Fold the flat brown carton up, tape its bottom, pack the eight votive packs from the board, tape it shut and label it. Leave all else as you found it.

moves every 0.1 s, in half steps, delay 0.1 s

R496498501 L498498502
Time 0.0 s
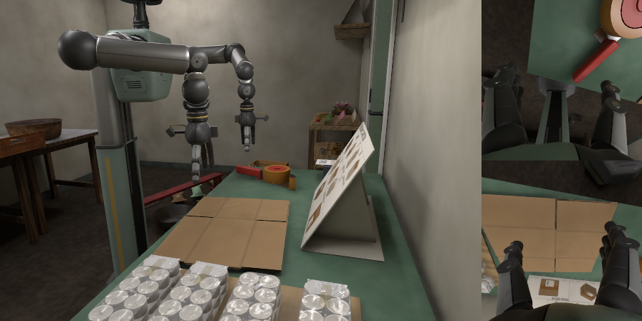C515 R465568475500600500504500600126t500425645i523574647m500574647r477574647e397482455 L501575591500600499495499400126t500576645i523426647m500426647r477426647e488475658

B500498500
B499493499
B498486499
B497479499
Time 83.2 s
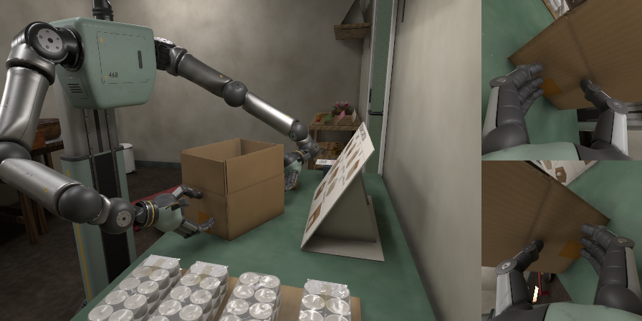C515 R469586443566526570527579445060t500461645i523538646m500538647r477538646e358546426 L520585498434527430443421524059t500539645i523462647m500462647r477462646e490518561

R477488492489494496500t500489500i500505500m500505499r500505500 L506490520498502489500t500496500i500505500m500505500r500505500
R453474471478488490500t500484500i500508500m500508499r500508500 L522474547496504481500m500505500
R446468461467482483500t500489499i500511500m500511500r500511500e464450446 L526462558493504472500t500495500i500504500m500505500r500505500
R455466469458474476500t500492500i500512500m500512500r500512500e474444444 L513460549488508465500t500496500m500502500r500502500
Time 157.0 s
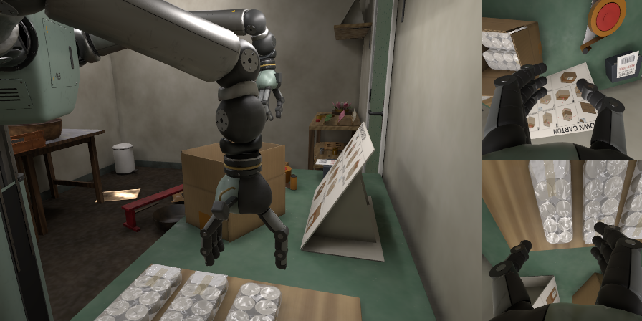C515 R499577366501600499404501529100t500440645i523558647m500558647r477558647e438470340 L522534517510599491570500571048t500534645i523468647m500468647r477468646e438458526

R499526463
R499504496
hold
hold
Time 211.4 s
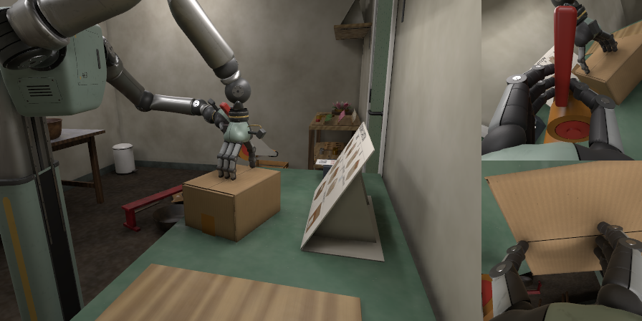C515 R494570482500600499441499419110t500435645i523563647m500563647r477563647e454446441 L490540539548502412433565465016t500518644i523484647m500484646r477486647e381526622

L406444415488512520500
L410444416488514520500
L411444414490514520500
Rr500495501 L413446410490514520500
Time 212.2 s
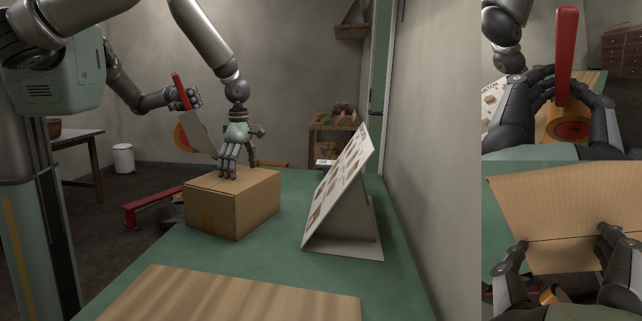C515 R494570482500600499441499419110t500435645i523563647m500563647r477563647e454446441 L453519499526502404409533476016t500518644i523484646m500484646r477485647e376530620

Ri500498501 L466482369494510519500e570564414
Rt500501500 L476488369495496515500e554570398
L485490367496484511500t500476489m500513495r500515494e537574381
Rt500501500 L497494369496472509500e512578362
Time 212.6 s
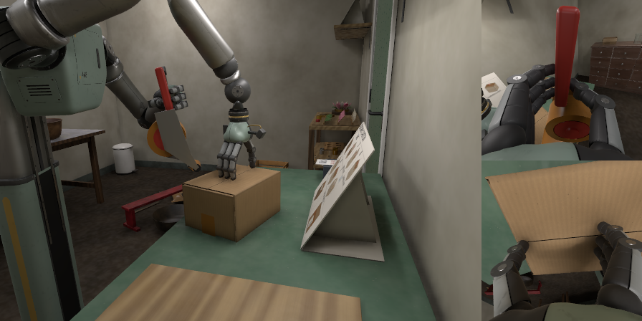C515 R494570482500600499441499419110t500435645i523563647m500563647r477563646e454446441 L446516471524500403405519477016t500518644i523484646m500484646r477485647e390544601

L507500377496464509500
L518510385496458509500
L529522402497454507500
L538542420494450509500e391534338
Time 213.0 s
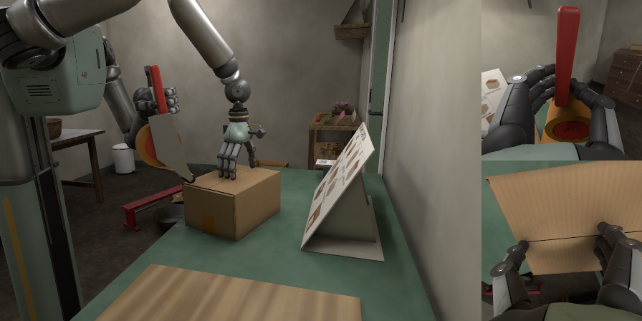C515 R494570482500600499441499419110t500435645i523563647m500563647r477563646e454446441 L450517445549499413413511452016t500518644i523484646m500484646r477485647e386560569

Rt500502500i500498500r500494501 L542564443494446509500e396512364
L541584467497446506500e413496390
Rr500495501 L534584484499454504500e450492423
Rm500501500 L517550495502474502500e482494464
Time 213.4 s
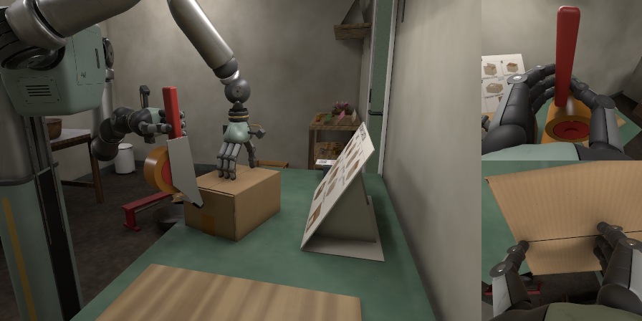C515 R494570482500600499441499419109t500435645i523562647m500562647r477562646e454446441 L459532434577500436436504423016t500518644i523485646m500484646r477484647e365564539

L504516501502490502500e496496487
hold
Rt500501500
Ri500499501
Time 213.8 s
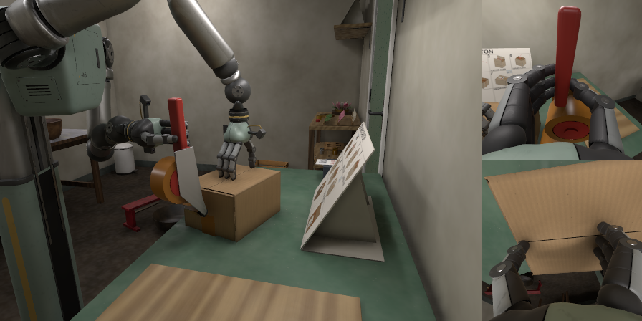C515 R494570482500600499441499419109t500436645i523563646m500563647r477563646e454446441 L461536434582501442442504418016t500518644i523485646m500484646r477484647e363563535

hold
L497500504498500500500
Rm500501500
Rt500500501 L499498504
hold
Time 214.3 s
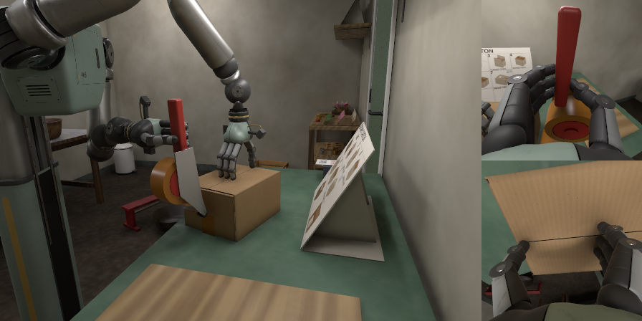C515 R494570482500600499441499419109t500436645i523563647m500563647r477563646e454446441 L460536434582501443443504418016t500518644i523485646m500484646r477484647e362563535

hold
Rt500499500r500496502
Rm500499500 Le519502508
L498498500e541504520
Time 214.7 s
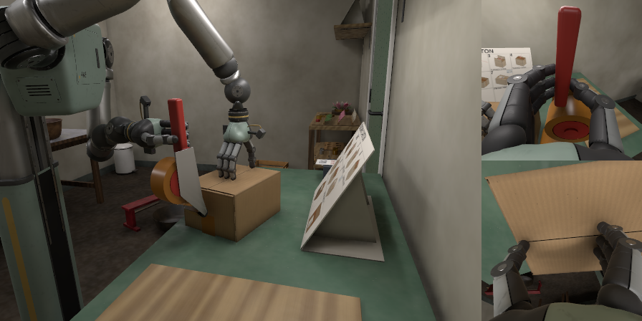C515 R494570482500600499441500419110t500436645i523562647m500564647r477563647e454446441 L461536434582501443443504418016t500518644i523485646m500484646r477484647e363563535

L498500502e554502525
Ri500499500r500496501 Le556500525
Ri500499500 L500500502500500502500e557496523
Rt500499499i500499500 L504498509e541496520
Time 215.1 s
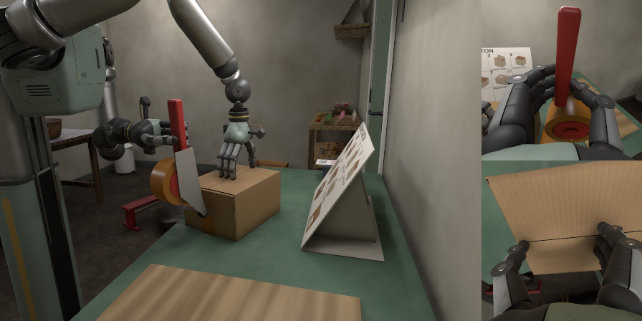C515 R494570482499600499441499419109t500436645i523563647m500563647r477563647e454446441 L460536434582500443443504418016t500518644i523485646m500484646r477484647e373564540

Ri500500501 L511500518502500502500
Ri500500501 L512500521509500498500
L511498518516500489500
Rr500496501 L506498511524500482500r500516493
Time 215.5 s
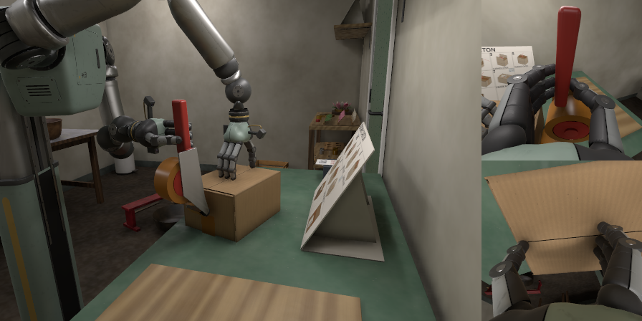C515 R494570482499600499441499419110t500435645i523563647m500563647r477563647e454446441 L463537437582502443443506418016t500518644i523485646m500484646r477484647e379563544

Ri500499500 L501496504528500479500
Rt500500501i500500499 L500498502528500481500i500517493r500512494
L499496504523498484500i500519493r500509496
L501490504516498489500
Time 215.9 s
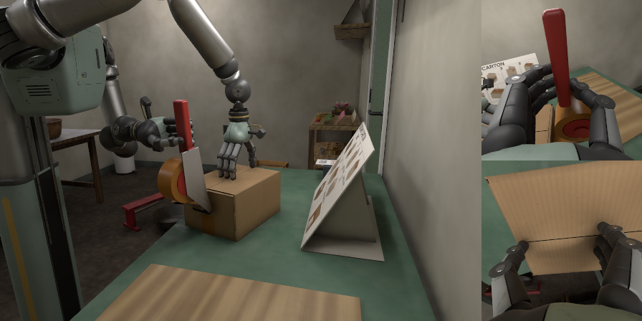C515 R494570482499600499441499419110t500435644i523563647m500563647r477563647e454446441 L463537438582502443445529422016t500519645i523481647m500485646r477490645e382563546

Rr500497501 L501482504512500492500i500521492m500511496r500505498
Rt500501500 L501470504e519496498
Ri500501501 L499460506i500522492r500503499
L499456506
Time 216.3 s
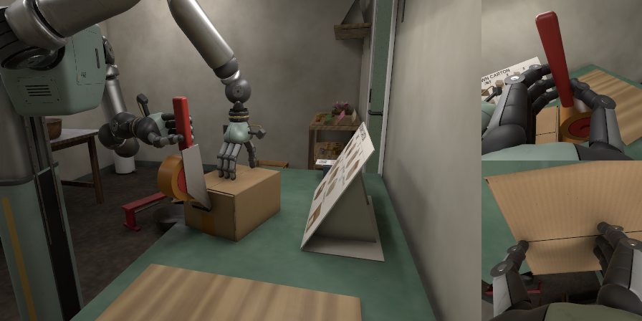C515 R494570482499600500441499419110t500435645i523563646m500563647r477563647e454446441 L463533438582502443446536424017t500520645i523479648m500485646r477491644e384562546

L501458506
L501468504495500503500
L501482504484500511500
L504486499480498519500
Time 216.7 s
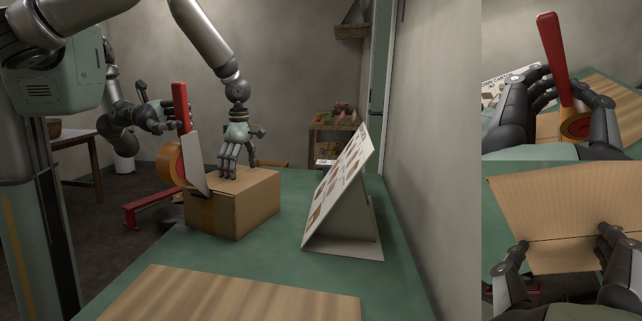C515 R494570482500600499441499419110t500435645i523563647m500563646r477563647e454446441 L463526439582502443446533423017t500520645i523480648m500485646r477491644e384562542

L509482494483498523500e502496468
L505470495488500518500e523490478
L501458506494500509500t500474488i500517493r500508497e540488493
Ri500499500 L504460521495500503500e535492509
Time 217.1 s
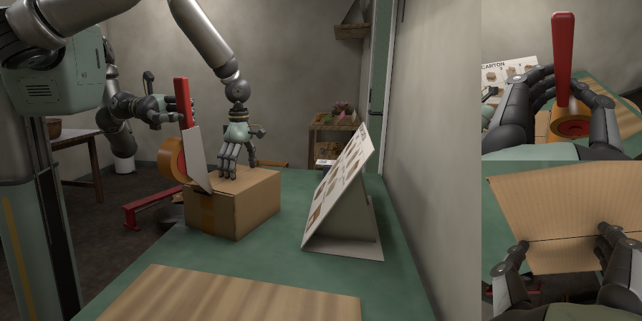C515 R494570482500600499441499419110t500436645i523563647m500563646r477563647e454446441 L465522438582507443443514419016t500519645i523484647m500485646r477487646e385561538

L514468535493500503500e522498523
L513482529495500503500e512500521
L504492513
Lm500512495r500511496
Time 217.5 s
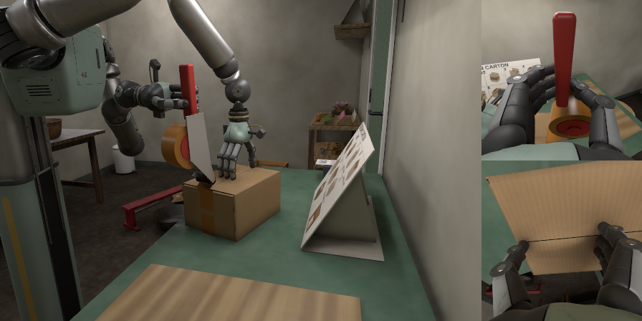C515 R494570482500600499441499419110t500435645i523563647m500563646r477563647e454446441 L467516443582508443442510419016t500519645i523484647m500485646r477486646e390560541

hold
hold
hold
L501498506496500501500
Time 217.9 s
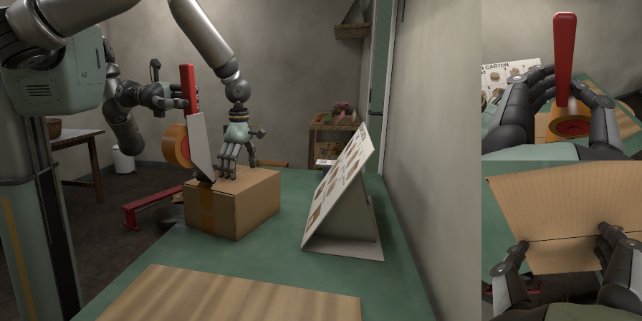C515 R494570482499600500441499419110t500435645i523563646m500563646r477563647e454446441 L467515443582508443442510419016t500519645i523484647m500485646r477486646e390560541

L505502515491500506500
L510508522488500510500
L510514520490500508500
L509518516493500505500
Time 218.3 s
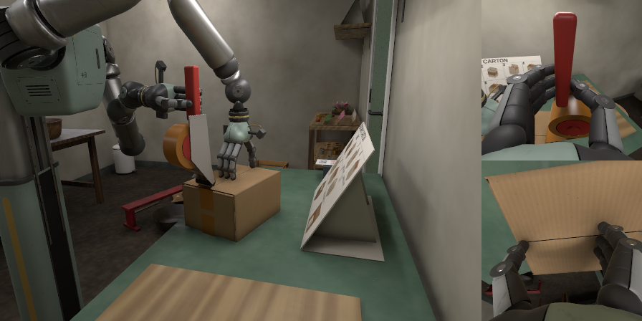C515 R494570482499600500441499419110t500435645i523563646m500563646r477563647e454446441 L469517447581508443442502418016t500519645i523484647m500485646r477486646e389560544

L504518509
L499512504
L498512500
L500510502
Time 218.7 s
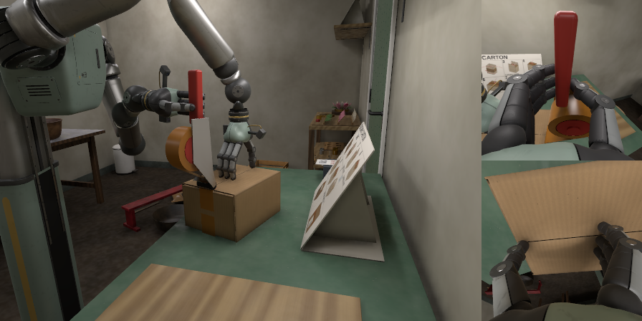C515 R494570482500600500441499419110t500435645i523563646m500563646r477563647e454446441 L470519448581507442442500419016t500519645i523484646m500485646r477486646e389561547

L501508504
L503508505
hold
hold
